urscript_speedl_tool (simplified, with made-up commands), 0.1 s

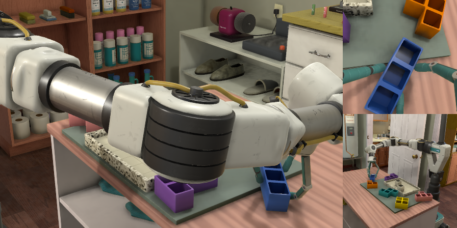R 231 565 985, -7 88 47, 100 7 0, 61, tips 0 -37 200, 32 19 200, -32 19 200. Camera 605, 0 39 92, 100 0 0

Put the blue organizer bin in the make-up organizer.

speedl(in_tool([0.000, 0.000, 0.000, 0.00, 0.00, 0.00]), a=5)
rq_move(225)
set_thumb([0.000, 0.060, -0.020])
set_index([-0.075, -0.042, -0.026])
set_middle([0.076, -0.043, -0.026])
